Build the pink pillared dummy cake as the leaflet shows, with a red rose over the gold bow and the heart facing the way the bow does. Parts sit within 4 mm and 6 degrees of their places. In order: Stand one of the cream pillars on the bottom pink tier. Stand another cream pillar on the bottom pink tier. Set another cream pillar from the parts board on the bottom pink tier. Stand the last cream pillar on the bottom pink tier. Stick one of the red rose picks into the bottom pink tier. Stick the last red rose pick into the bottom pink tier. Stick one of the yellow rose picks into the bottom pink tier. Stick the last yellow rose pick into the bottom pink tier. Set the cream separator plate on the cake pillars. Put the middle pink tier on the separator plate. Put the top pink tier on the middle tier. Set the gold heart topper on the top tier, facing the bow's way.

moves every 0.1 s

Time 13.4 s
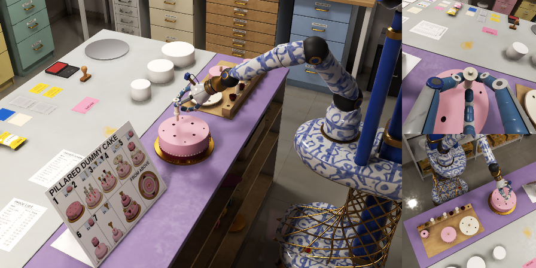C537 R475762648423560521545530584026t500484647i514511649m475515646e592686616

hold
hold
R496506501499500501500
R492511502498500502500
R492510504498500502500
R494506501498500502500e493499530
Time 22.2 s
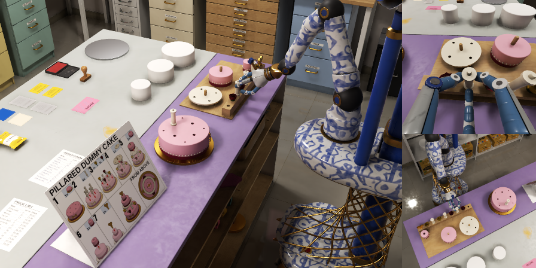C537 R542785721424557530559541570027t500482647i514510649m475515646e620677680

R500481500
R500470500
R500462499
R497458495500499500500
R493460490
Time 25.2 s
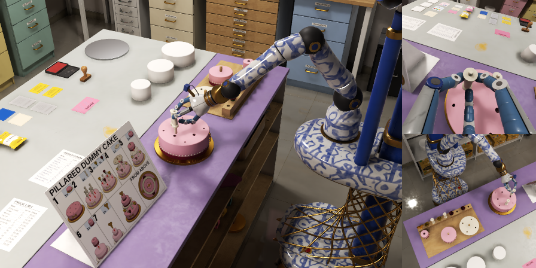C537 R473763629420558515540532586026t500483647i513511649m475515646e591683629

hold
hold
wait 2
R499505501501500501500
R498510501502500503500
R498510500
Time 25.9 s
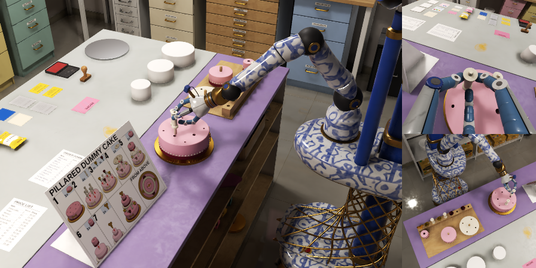C537 R473765629419556516539532586026t500483647i513511649m475515646e590684628

R500507500
R501505500
R500505500
R500504500
R500501500
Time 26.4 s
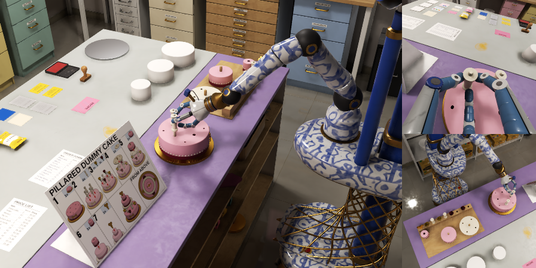C537 R473768629419556516539532586026t500483647i513511649m475515646e588685629

hold
hold
hold
R500507500
R500515500
R500518501
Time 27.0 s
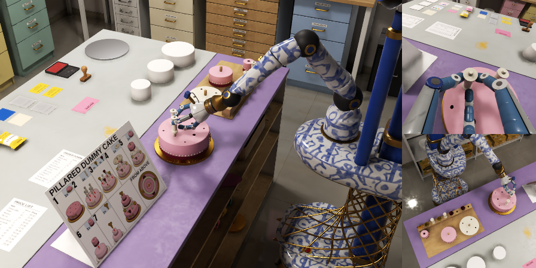C537 R473771629419556516539532586026t500483647i513511649m475515646e586686629

R500515500
R501509500
hold
hold
hold
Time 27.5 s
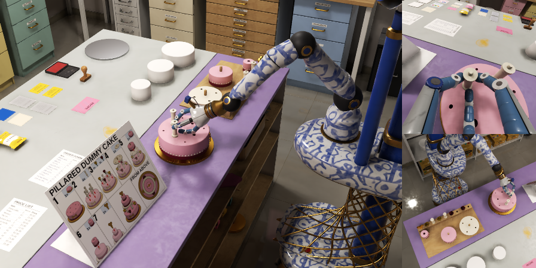C537 R473775629418556516539532587026t500483647i513511649m475515646e584688630

Rt500492500i505503500
R500500500t500494498
Rt500494498i505503499
Rt500493499i505502499
Rt500495501i506501499
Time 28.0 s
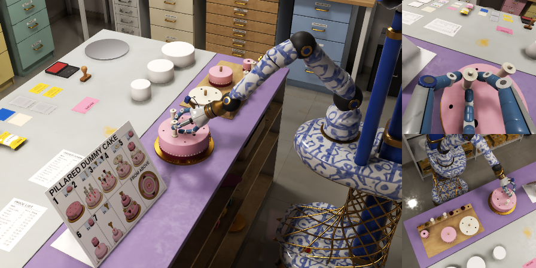C537 R473775629419556516539532587035t500476645i518514648m475515646e584688630

Rt500498502i504500499
hold
Ri501499499
hold
hold
R508496499t500495500i505502500m498501501
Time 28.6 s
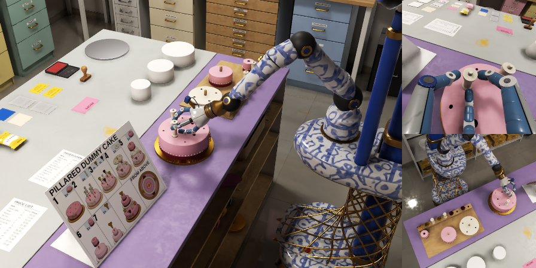C537 R473775629419556516539532587038t500474647i522513647m475515646e584688630

R517490498
R520479503500501500500
R519473510500502500500t500499500m499500500
R522480524499504500500
R527491537499505500500
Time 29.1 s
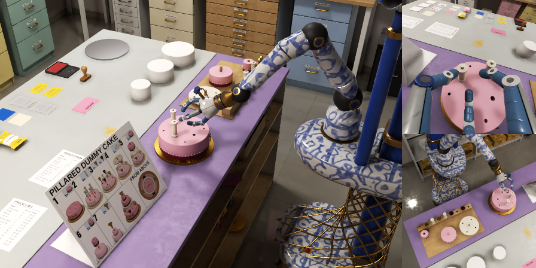C537 R483766633419555518541533585046t500469647i527515647m473515647e595679632

R530499544499506500500
R531503545499507500500
R531505545499507499500
R530505546499507499500
R531505546499507500500
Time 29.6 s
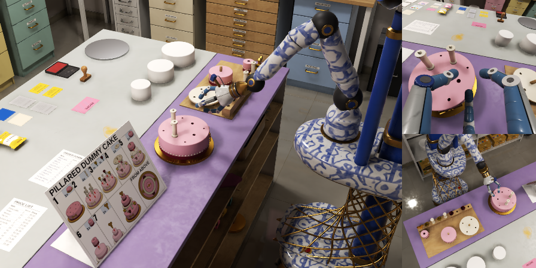C537 R500767657421556526550534579046t500469647i527515647m473515647e605673642

R531505546499507500500
R531505546499508500500
R531505546499508500500
R531505546499507500500
R531504546498507500500
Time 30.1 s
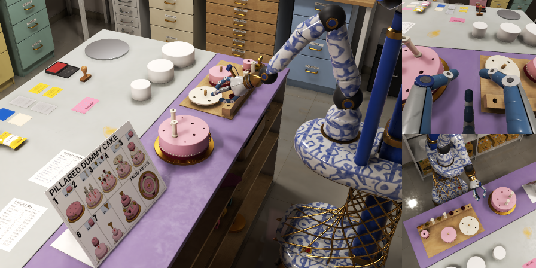C537 R517769682425556535560536571046t500469647i527515647m473515647e613670649

R531505546498507500500
R531505546499507500500
R531505546499507500500
R531505545499507500500
R532505545499507500500
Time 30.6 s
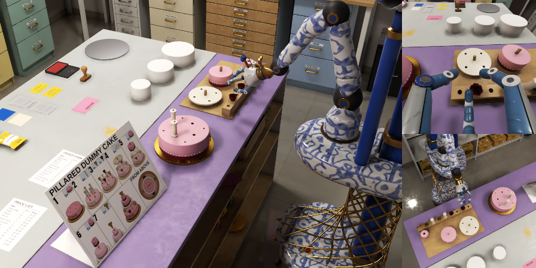C537 R534772706429557542568539562046t500469647i527515647m473515647e618670656

R531504546499507500500e503502512
R531504546499507500500
R531504545499507500500
R530504543499507500500
R527504539499506500500
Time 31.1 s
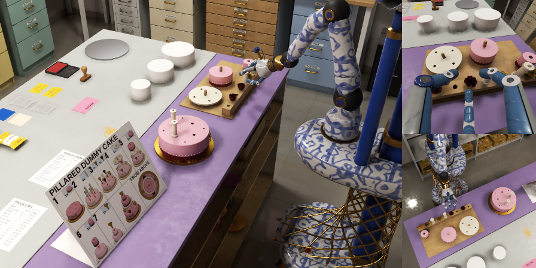C537 R551775730435557549575541552046t500469647i527515647m473515647e620671665

R520503529500505500500
R514502519500503500500
R506501509
R502500503500501500500
hold
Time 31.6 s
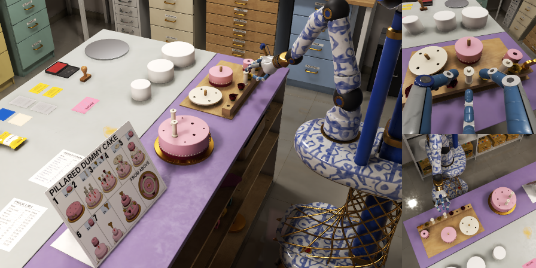C537 R557776739437558552577541548046t500469647i527515647m473515647e621672669

hold
hold
hold
hold
R498505502
R496512504
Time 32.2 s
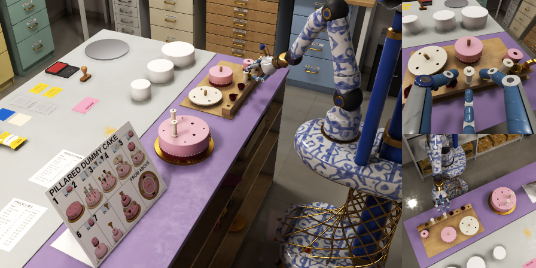C537 R557777740437557552578541548046t500469647i527515647m473515647e620673669

R493518506
R491520506
R491516507
R493511506
hold
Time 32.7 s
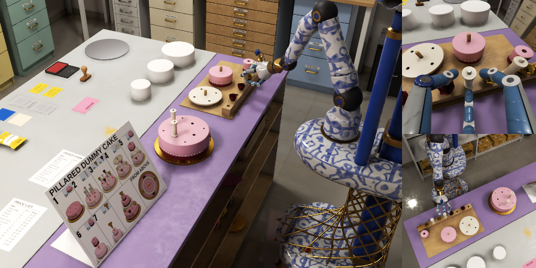C537 R553785743437558552578541548046t500469647i527515647m473515647e613678677

R499501500
hold
hold
Rt500508501i494497501m502499500
Ri495498501
Rt500509500i495498501m502499500
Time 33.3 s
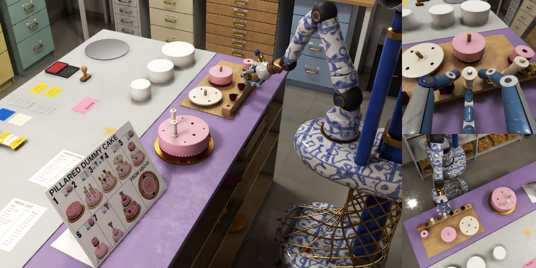C537 R553785743437558552578541548039t500475648i524514648m474515647e613678677

Rt500508499i495497501
Ri495497501
Ri495497500
Ri493496499
Ri493496498
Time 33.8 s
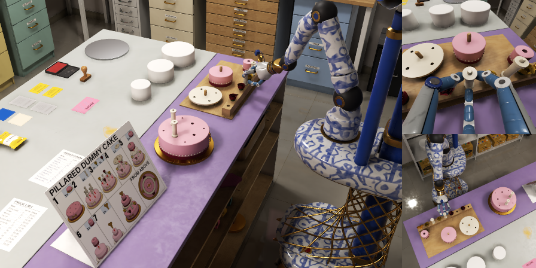C537 R553785743437558552578541548029t500482647i517510649m475514647e613678677

Rt500501500i493495498
Rt500502500i492495498
Rt500504499
Rt500505498
R500499500t500507497i494496497
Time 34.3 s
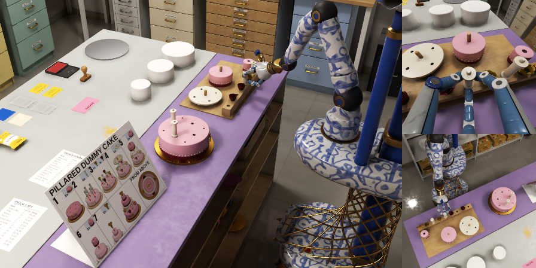C537 R553785743437557552578541548027t500481647i515509649m475514647e613678677

R500491500t500507496
R500481500
R500470500
R499463500
R498459496
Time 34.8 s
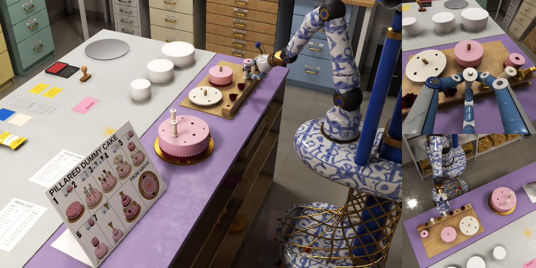C537 R553774743437558553578541548026t500484646i514511649m475514647e620673670

R494460491500499500500
R487466481501497500500
R480475471501495500500
R475484463501494499500
R473492459501494499500
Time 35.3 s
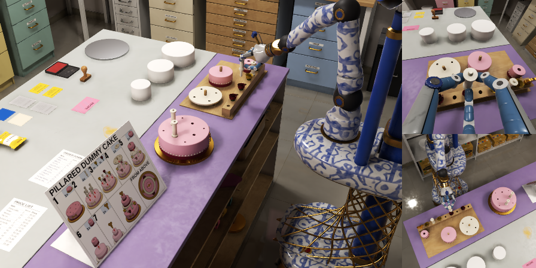C537 R545758731435557549575539553026t500484645i514511649m475514647e627668657

R471497457501494500500
R471500456501494500500
R471501456501493499500
R471501456501493499500
R470501456501494500500
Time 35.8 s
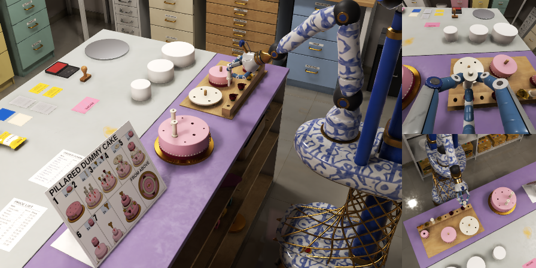C537 R529758708430557543569537563026t500484645i514511649m475514647e625667651

R470500456501494500500
R471500456501493499500
R472501456501493499500
R471500456501493500500
R471500456501494500500
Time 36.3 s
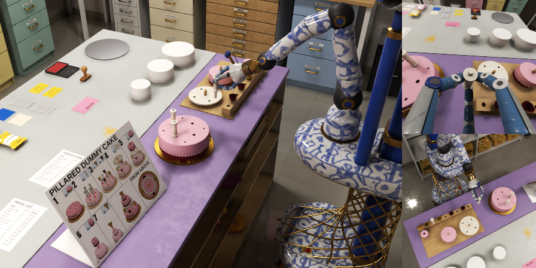C537 R513758684426557535561535571026t500484645i514511649m475514647e618669647

R471500456501494500500
R472501455501493500500
R472501457501493500500
R473501459501494499500
R475503461501494499500
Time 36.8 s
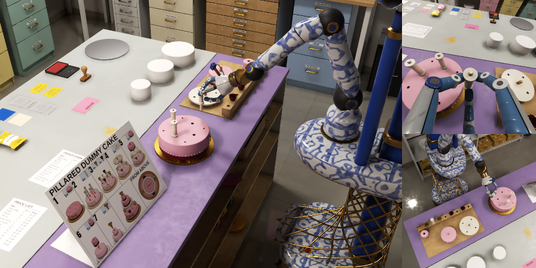C537 R498759661423558528553532578026t500484645i514511649m475514647e608672641

R479506466501495500500e483508487
R485509477501496500500
R491510487
R497506496
hold
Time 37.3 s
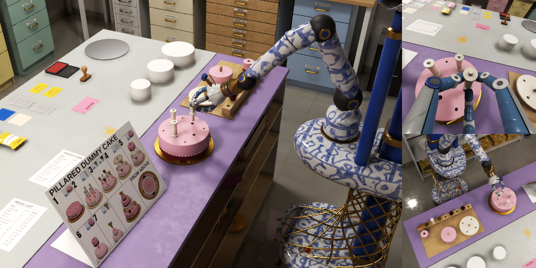C537 R490763650422558525549531582026t500484645i514511649m475514647e601675637

hold
R500499500
hold
hold
R500500500
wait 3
R501504500499500502500
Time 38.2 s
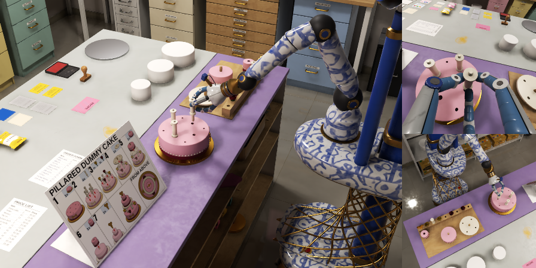C537 R490763650422557524549531582026t500484645i514511649m475514647e601675637

R501508499499500503500
R500509499499500503500
R500507499
R500507499
R500506500
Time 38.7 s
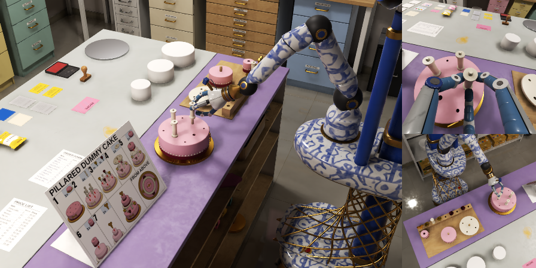C537 R490768650420555524548534581026t500484645i514511649m475514647e599677639

hold
hold
hold
R500508500
R500515500
R500518500
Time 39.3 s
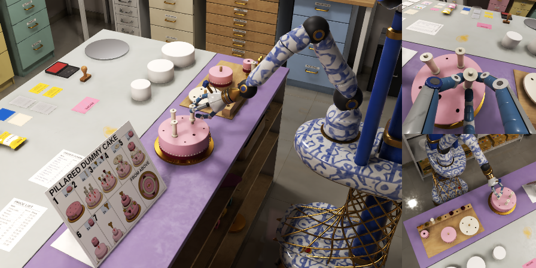C537 R490771650420555524547534581026t500484645i514511649m475514647e596678640

R501515500
R501509500
R500503500
hold
hold
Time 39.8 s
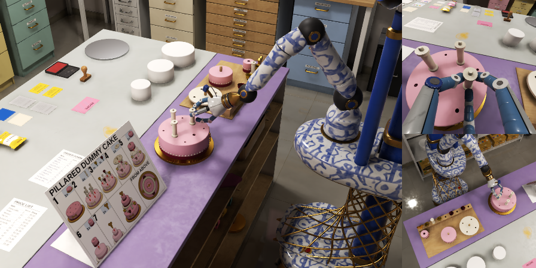C537 R490775649420555524547534581026t500484645i515511649m475514647e593680641

Rt500493500i505503500
Rt500494498
Rt500494498i504503499
Rt500494500i505503499
Rt500496502i504501499
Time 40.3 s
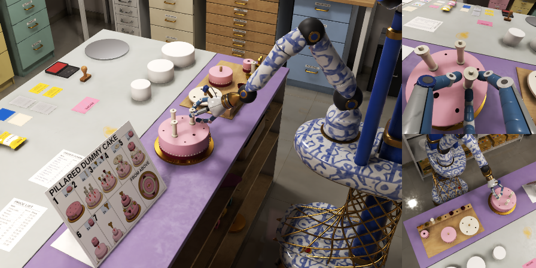C537 R490776649420555524547534581036t500475644i520514648m475514647e593680641

Ri503500499
Rt500499502
hold
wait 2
R508496498t500497500i503501500
R516490497t500495500i505502500m498501500
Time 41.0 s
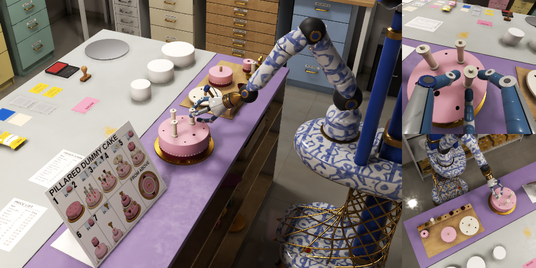C537 R493774649420555524547534581040t500472647i523514647m475514647e594679640

R519479501t500496500
R518472509500501500500
R521479524499504500500
R525491537499506500500
R527499544499507499500
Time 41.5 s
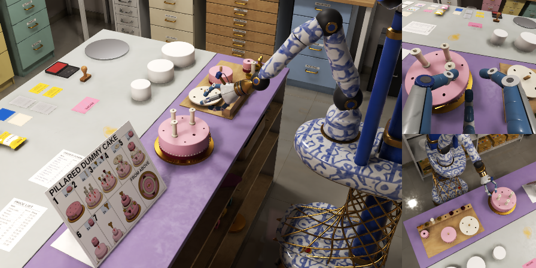C537 R505766660421555528552535578046t500469647i527515647m473515647e608672643

R527502546499507499500
R528504547499507500500
R528505547499507500500
R528505547499507500500
R528505547499507500500
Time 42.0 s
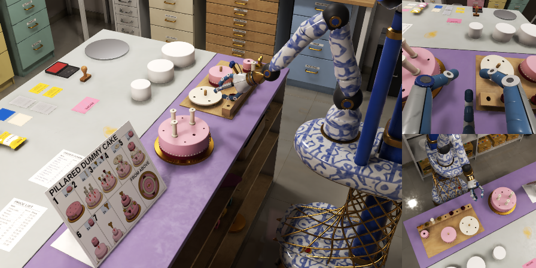C537 R520768685425556536561537570046t500469647i527515647m473515647e615670649

R529505547499507500500
R529505547499507500500
R529505547499507500500
R528505547499507500500
R528505547499507500500
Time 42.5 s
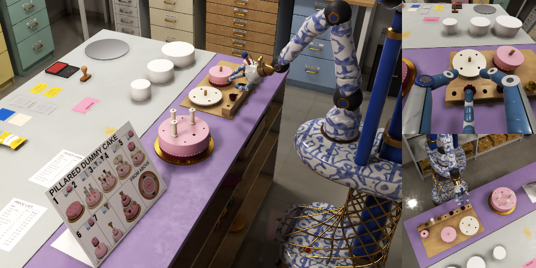C537 R536770710430556544569539561046t500469647i527515647m473515647e619670656

R529504547500507500500
R529504547500507500500e500503514
R529505547499507500500e499504515
R529505547499507500500
R529505547499507500500
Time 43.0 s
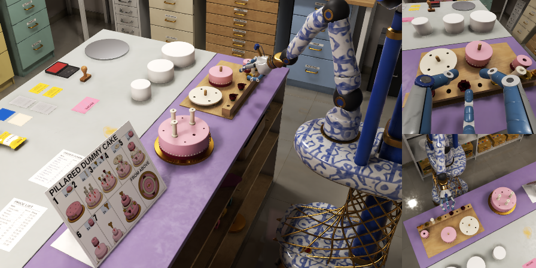C537 R551773736436557551576540551046t500469647i527515647m473515647e620671665

R528504546499507500500
R528504546499507500500
R527504543500507500500
R525504539500506500500
R519503529500504500500
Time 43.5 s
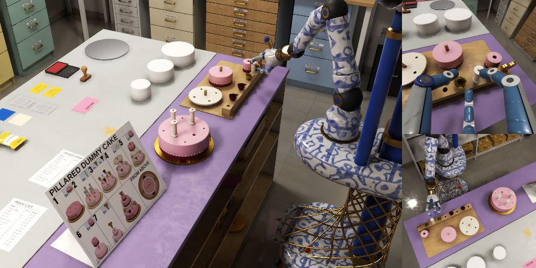C537 R566776758442558557581541542046t500469647i527515647m473515647e622675676

R512501520500503500500
R506500510500502500500
hold
hold
hold
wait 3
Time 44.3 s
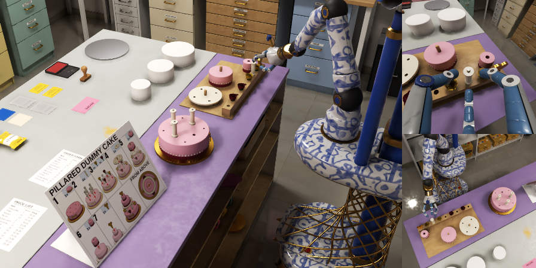C537 R568776762443558559582541540046t500469647i527515647m473515647e623676679

R498505501
R496512503
R493517505
R492519506
R492516507
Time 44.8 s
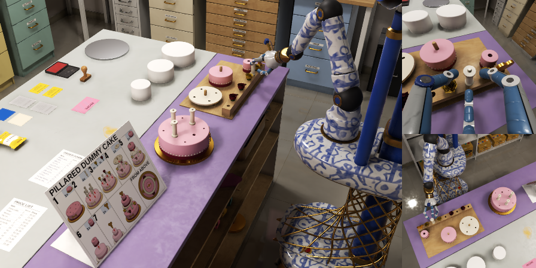C537 R565782764443558558582541540046t500469647i527515647m473515647e619680684

R493510506
R496504503
R499501501
hold
hold
Rt500508501i495498501m502499500
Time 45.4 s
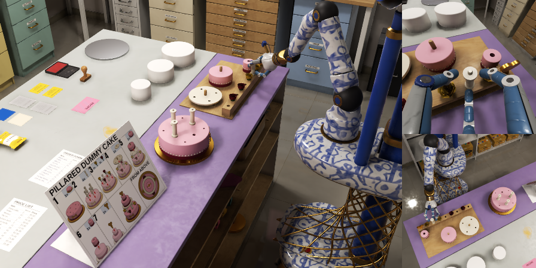C537 R563785766443558559582541540046t500469647i527515647m473515647e617682687

hold
Rt500509500i495497501
Rt500508499i496497501
Ri495497501
Ri494496500
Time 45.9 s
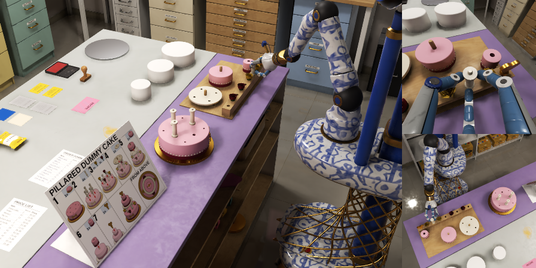C537 R563785766443558559582541540030t500482647i520512649m475514647e617682687

Ri493496499
Ri492495498
Ri491495497
Rt500502499i490494496
Ri490494495
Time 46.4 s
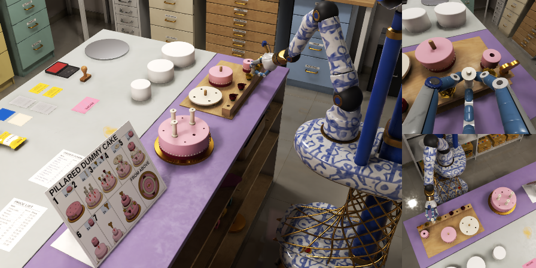C537 R564785766443558559582541540027t500481647i515509649m475514647e617682687

Rt500504498
R500498500t500505498
R500490500t500507497e501495493
R500480500
R500470499
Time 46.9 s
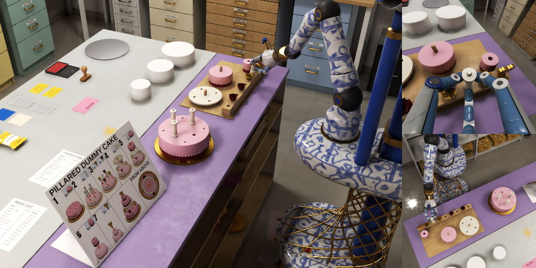C537 R564779766443558559582540540026t500483646i513510648m475514647e618680684

R500462499
R497458496
R492458491500499500500
R484464481500497500500
R477471472500495500500
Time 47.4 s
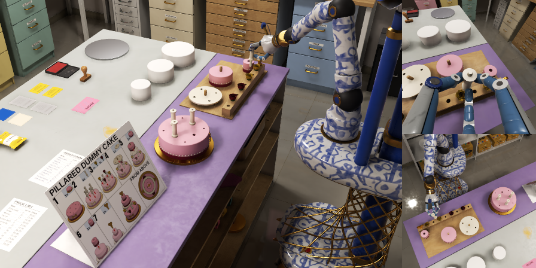C537 R559759760442557557581540542025t500483646i512511647m475514647e627672672

R472480465500494500500
R470487461501494500500
R467491459501494500500
R466493458500493500500
R466494457500493500500
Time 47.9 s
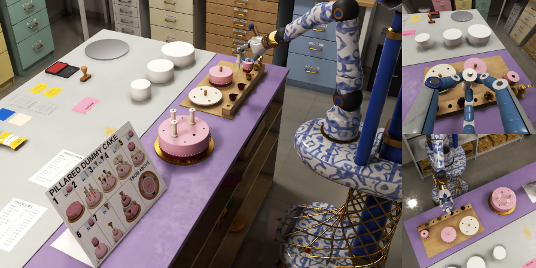C537 R542753739436557551576539552025t500483646i511511647m475514647e627669661

R467495457501493500500
R467495456501493500500
R468495457501493500500
R469494456501493500500
R469493455501492499500
